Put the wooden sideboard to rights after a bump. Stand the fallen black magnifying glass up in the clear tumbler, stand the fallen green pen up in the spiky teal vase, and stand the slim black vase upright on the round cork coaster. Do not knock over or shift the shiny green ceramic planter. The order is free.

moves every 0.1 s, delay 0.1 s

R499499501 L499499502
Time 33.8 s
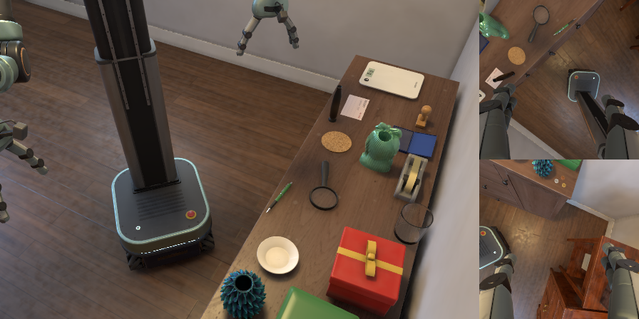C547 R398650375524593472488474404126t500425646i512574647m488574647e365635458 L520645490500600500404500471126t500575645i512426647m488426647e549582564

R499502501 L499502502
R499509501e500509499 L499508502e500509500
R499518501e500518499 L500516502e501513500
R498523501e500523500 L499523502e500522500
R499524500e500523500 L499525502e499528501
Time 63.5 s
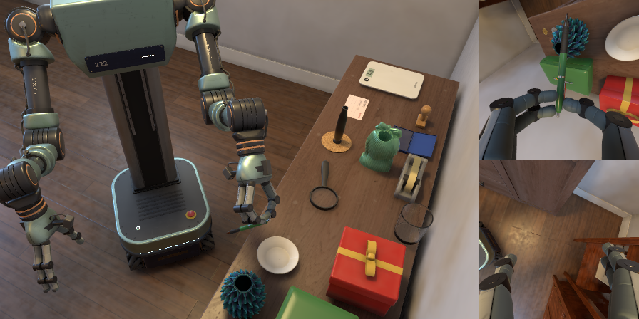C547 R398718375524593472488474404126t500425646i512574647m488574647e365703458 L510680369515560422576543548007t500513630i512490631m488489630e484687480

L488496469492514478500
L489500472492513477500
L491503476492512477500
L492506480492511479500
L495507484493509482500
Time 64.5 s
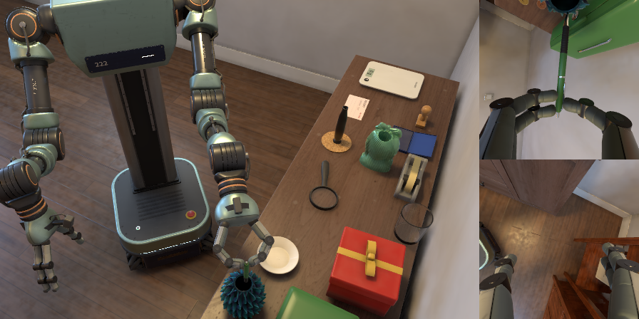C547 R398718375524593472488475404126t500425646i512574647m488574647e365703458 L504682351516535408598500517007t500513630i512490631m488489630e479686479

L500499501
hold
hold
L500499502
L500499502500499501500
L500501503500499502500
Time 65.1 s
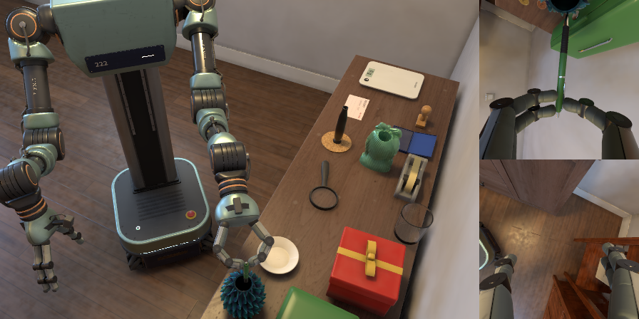C547 R398718375524593472488475404126t500425646i512574647m488574647e365703458 L504682351516536408599500517007t500513630i512490631m488489630e479686479

L500503503501499502500
L501507504501499502500
L501511505
L500518506500500501500
L499521506500500501500
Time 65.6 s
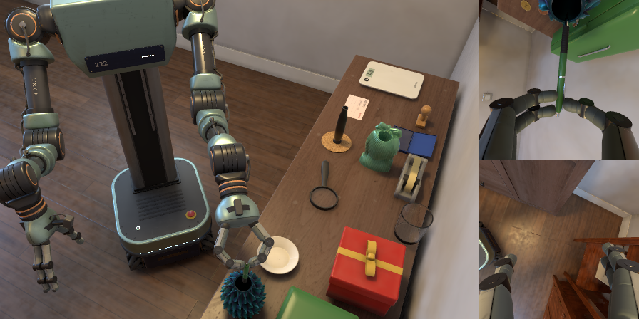C547 R398718375524593472488475404126t500425646i512574647m488574647e365703458 L504687352516537409598503518007t500513630i512490631m488489630e479689481

L499525507
L499526507
L499527508
L499526507
L499523506
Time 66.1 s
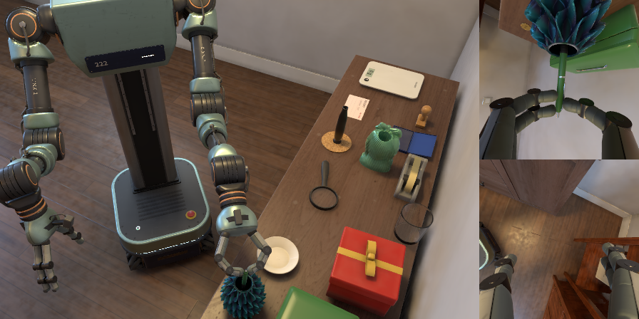C547 R398718375524593472488475404126t500425646i512574647m488574647e365703458 L503700355516537409598504518007t500513630i512490631m488489630e478695485

L499520506
L500514505
L500509504
L500505502
hold
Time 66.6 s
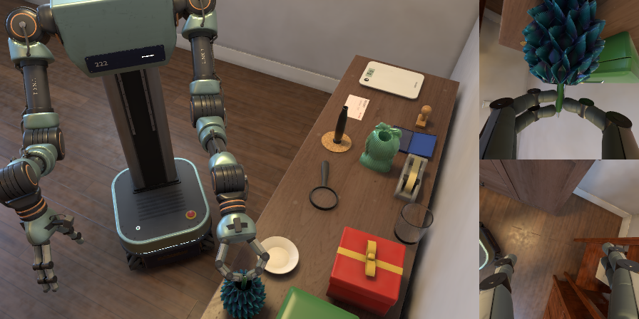C547 R398718375524593472488475404126t500425646i512574647m488574647e365703458 L503709357516537409598504518007t500513630i512490631m488489630e477698488

hold
L500499502
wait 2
Lt500498499i500502499m500502499
Lt500499500i500501500m500501500
Lt500501500i500499500m500499500
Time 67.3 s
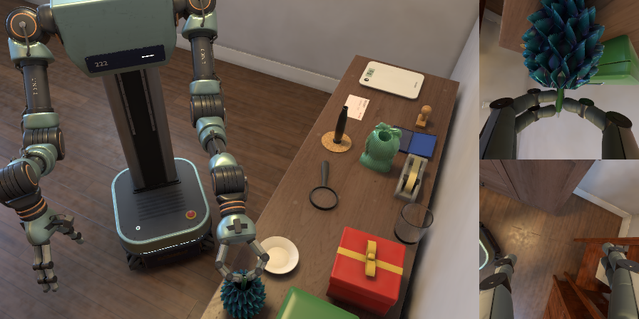C547 R398718375524593472488475404126t500425646i512574647m488574647e365703458 L503710357516537409598504518007t500514630i512490631m488489630e477698488

Lt500502500i500498500m500498500
Lt500504500i500496500m500496500
Lt500505500i500494500m500495500
Lt500509500i500489500m500490500
hold
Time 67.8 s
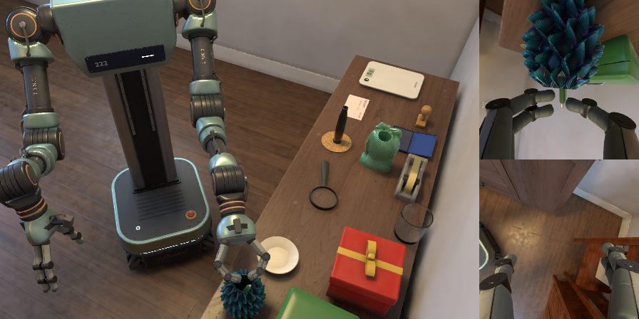C547 R398718375524593472488475404126t500425646i512574647m488574647e365703458 L503710357516537409598504518019t500520630i512484631m488483631e477698488

hold
hold
hold
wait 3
L499496504
L499492507
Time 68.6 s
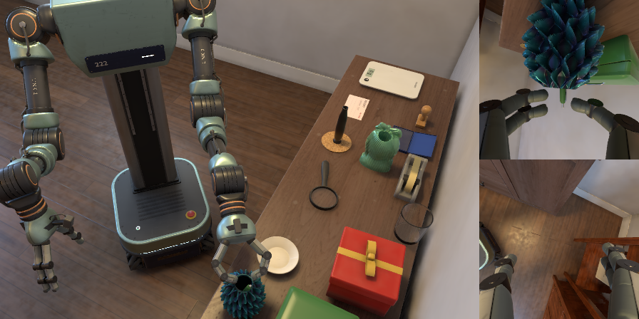C547 R398718375524593472488475404126t500425646i512574647m488574647e365703458 L503710357516537409598504518030t500525630i512477631m488477631e477699488

L498486512
L497481517
L496478519
L496479518
L497484514
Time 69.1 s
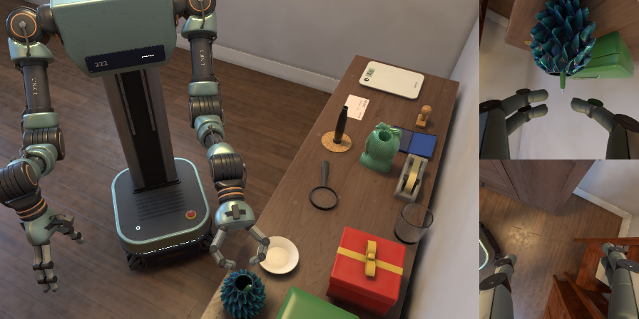C547 R398718375524593472488475404126t500425646i512574647m488574647e365703458 L502701364516537409598503518030t500525630i512477631m488477631e474703492

L498489509
L499495505
hold
hold
L500498501
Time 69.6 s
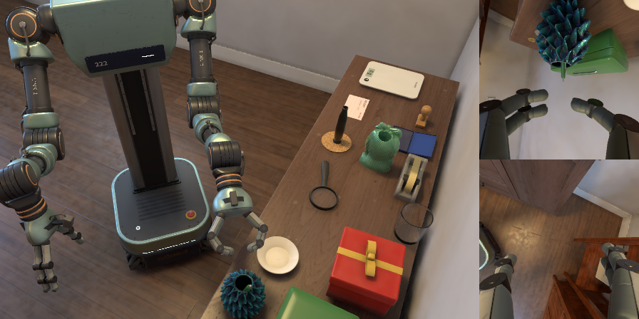C547 R398718375524593472488474404126t500425646i512574647m488574647e365703458 L501698367516537409598504518030t500525630i512477631m488477631e474704493

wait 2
Lt500501502i500498502m500498502
Lt500512510i500487510m500487510
Lt500530517i500469517m500469517
Lt500541514i500461514m500461514
Lt500537505i500466506m500466506
Lt500522499
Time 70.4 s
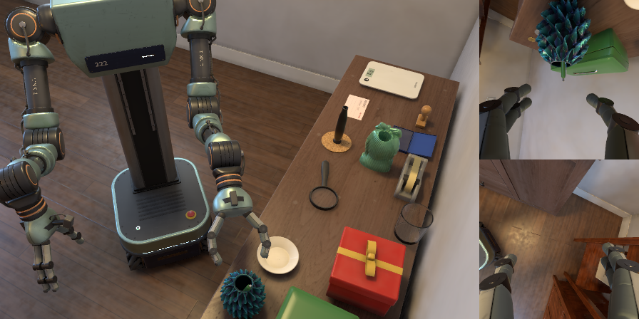C547 R398718375524593472488475404126t500425646i512574647m488574647e365703458 L501698367516537409598504518109t500564648i512438648m488438648e474704493

Lt500511498i500488498m500488499
hold
hold
L504499506503500500500t500489500i500508500m500509500
L509500512506500499500t500488500i500512500m500512500
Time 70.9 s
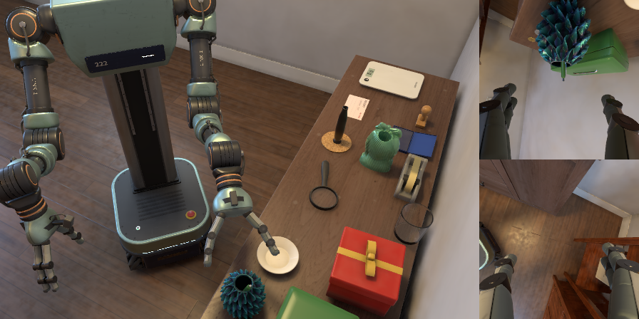C547 R398718375524593472488475404126t500425646i512574647m488574647e365703458 L502698368516539409598503518126t500573646i512429647m488428647e474704493

L517501521511500498500t500489499i500511499m500510499
L523504529515501497500t500495500i500501500m500501500
L529504536519502496500t500499501i500501501m500500501
L534506541522502496500t500503500i500503500m500503500
L536507542523502496500t500499499i500504499m500503499
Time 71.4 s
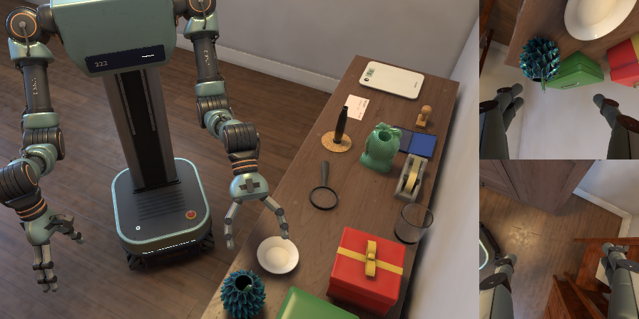C547 R398718375524593472488475404126t500425646i512574647m488574647e365703458 L515701383517562423598492515108t500563646i512439647m488437648e485704495

L537509543523503497500t500497499i500503499
L537510542523504498500t500498500i500499500m500498500
L538512542523504499500t500496501i500503501m500503501
L538513541523504500500t500498500i500501500m500503500
L537513540522505501500t500499500i500503500m500502500
